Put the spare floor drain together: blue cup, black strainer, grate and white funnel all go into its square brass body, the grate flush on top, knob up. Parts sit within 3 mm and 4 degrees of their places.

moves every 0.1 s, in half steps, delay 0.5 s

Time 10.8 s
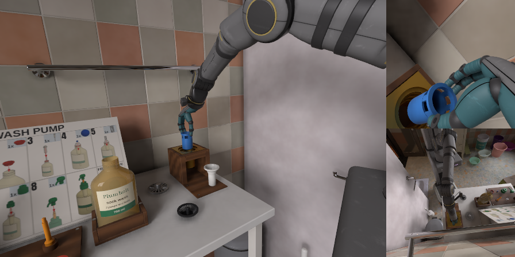C512 R490541425500600500443500582042t513511604i518566605m503565605e536470336

R500532500
R500548500
R500556500502500498500
R500554500
R500550500
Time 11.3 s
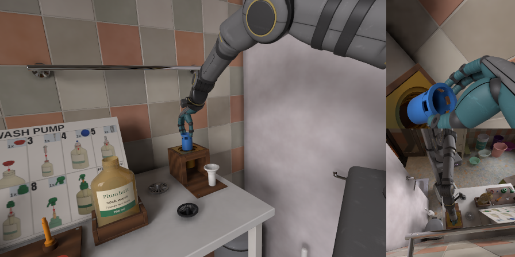C512 R490541425500600500443500582042t513511604i518566605m503565605e536470336

R502540500
R502530500t500505500i499497500
R500518500t500502500i500499500m500499500
Rt500499500i500501500m500501500
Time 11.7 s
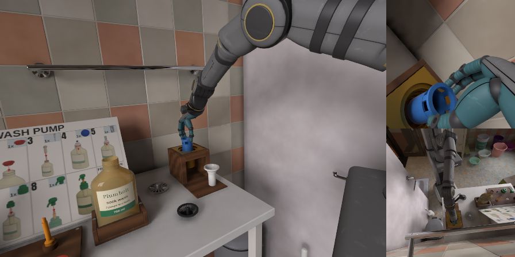C512 R490548425501600502443499582042t513511604i518566605m503565605e535473337

Rt500499500m500502500
Rt500498500i500502500m500502500
Rt500498500i500503500m500503500
Rt500495500i500506500m500507500
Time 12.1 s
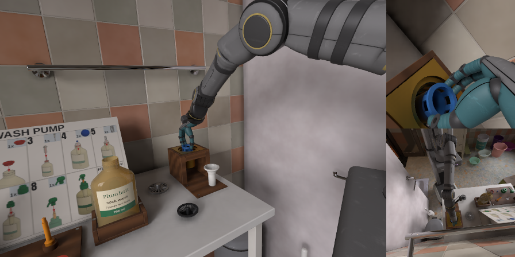C512 R490555425501600502443499582043t513510604i518567606m503565605e535475339

Rt500496500
Ri500503500
Rm500504500
R502496500t500497500i500503500m500505500
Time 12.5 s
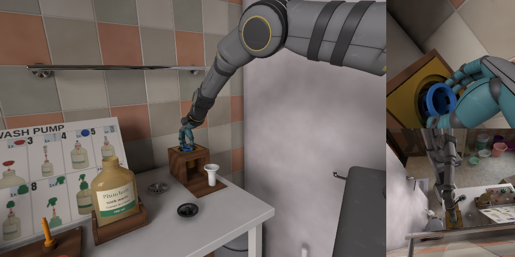C512 R490555425501600502443499582047t513509605i518568606m503567606e535475339

R505480497500502500500t500491500i500509500m500511500
R510464490500506500500t500490499i500510499m500513499
R528458469498518500500t500489499i500510499m500511499
R547464444498528502500t500496499i500502499m500502499
R563478426498538502500t500501500i500498500m500497500
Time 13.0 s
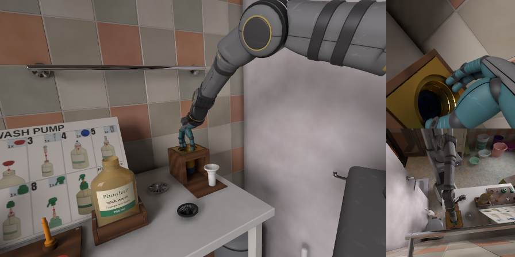C512 R490555425501600502443499582054t513506605i518573606m503572605e535475339

R570490417498544502500m500496501
R573498416498546500500
R570506418498548500500
R565524427498544500500
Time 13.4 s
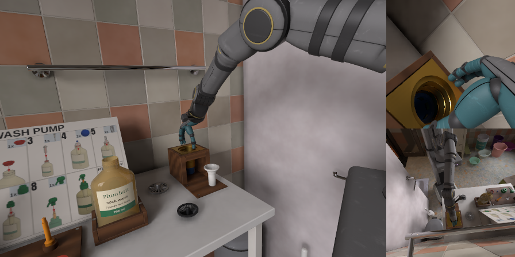C512 R492551422501600502447499585075t513496604i518583605m503584605e535469334

R554544439498540500500
R538556460498530500500
R522556478498520500500
R510538492
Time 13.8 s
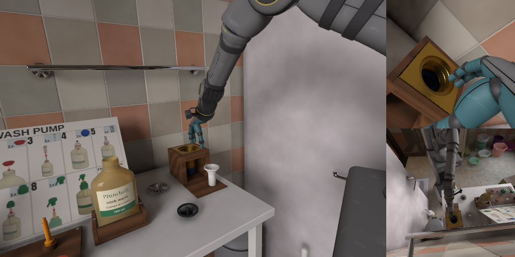C512 R502549410500600501467499594070t513498604i518580605m503581605e534460321

R505522497
hold
hold
hold
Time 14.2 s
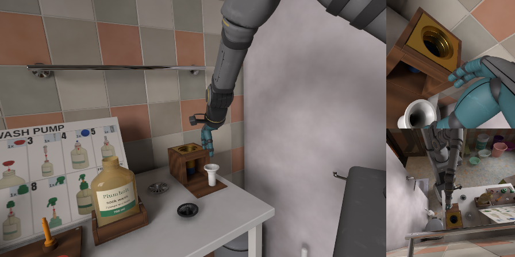C512 R510555401500600500486500599070t513498604i518580605m503580605e530461315

hold
R500514500
R500528500
R500540500502502500500
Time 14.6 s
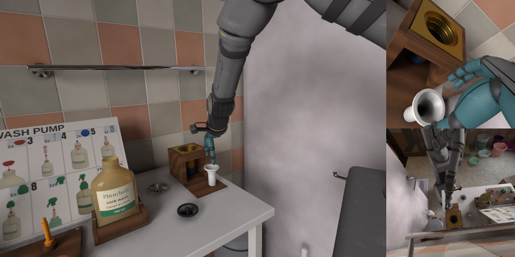C512 R511559400500600500489500599070t513498604i518580605m503580605e529462315

R500540502
R500534502
R502526502500500500500t500504500i500496500m500498500
R500516500t500510500i500490500m500492500
R502508500t500513500i500487500m500488500
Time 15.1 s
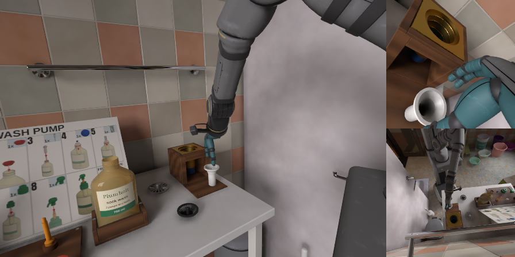C512 R511561400500600500489500599070t513498604i518580605m503580605e529463317

R500504500t500506500i500494500m500488500
Rt500505500i500495500m500495500
Rt500502500i500498500m500500499
Rt500507500i500496500
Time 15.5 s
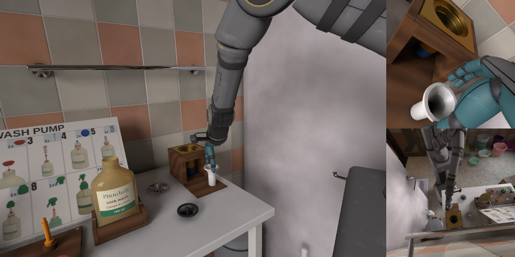C512 R511567400500600500490500600063t513502604i518576605m503578605e528465319

Rt500508500i500496500m500499500
Rt500508500i500495500m500498500
Rm500497500
hold
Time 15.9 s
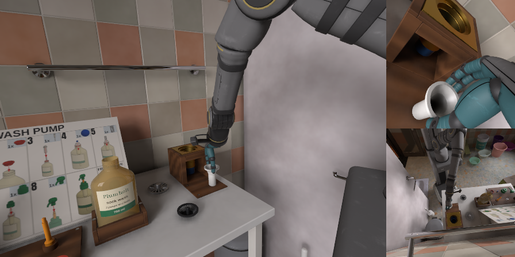C512 R511567400500600500490500600050t513507604i518569605m503570605e528466320

R500496500
R500478500
R500452502
R497418506500494500500e509468463
R492390511500486500500e520456461
R484374519500476500500
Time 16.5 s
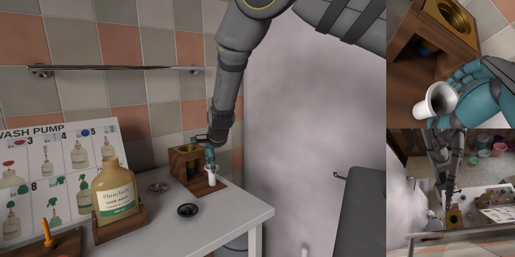C512 R511567400500600500490500600049t513508604i518569605m503570605e528465320

R474370532500466500500
R461378548500458500500
R449394564500454500500
R434424581500452500500
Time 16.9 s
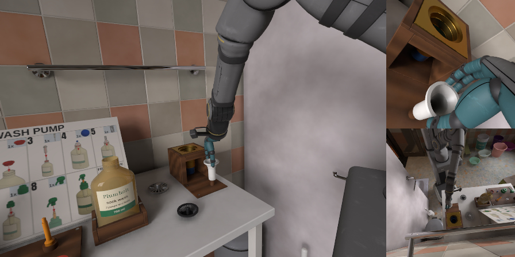C512 R510555401500600500486500599049t512508605i518569605m503570605e529462315

R424458592502454500500
R422494593502460500500
R429522584502468502500
R451540558500478502500
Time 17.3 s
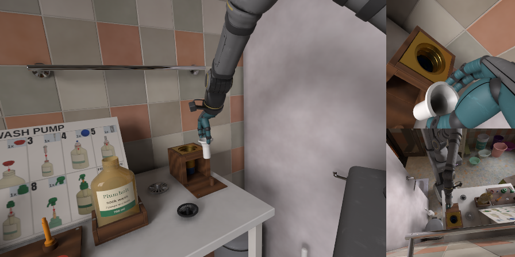C512 R505539407500600500469500595049t512508605i518569605m503570605e536455316

R471548533500486502500
R487538514
hold
hold
